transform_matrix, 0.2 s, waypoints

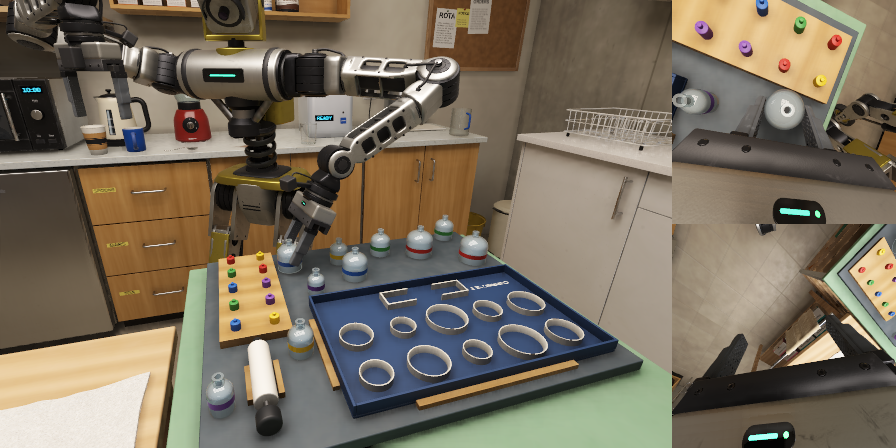R 394 -90 1130, 0 0 -100, 0 100 0, 110. L 343 281 857, 36 -34 -87, -70 -72 -1, 50. Base. Camera 956 593 1207, -87 -30 -38, -33 94 0
right matrix: -1.000 0.002 0.000 0.394 0.002 1.000 0.000 -0.090 0.000 0.000 -1.000 1.130; gripper: 0.110
left matrix: 0.619 -0.697 0.361 0.343 -0.606 -0.717 -0.345 0.281 0.500 -0.006 -0.866 0.857; gripper: 0.050
base: 0.000 0.000 0.000

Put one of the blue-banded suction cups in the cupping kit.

right matrix: -1.000 0.002 0.000 0.393 0.002 1.000 0.000 -0.090 0.000 0.000 -1.000 1.130
left matrix: 0.634 -0.678 0.372 0.348 -0.589 -0.735 -0.336 0.288 0.501 -0.006 -0.866 0.885; gripper: 0.042
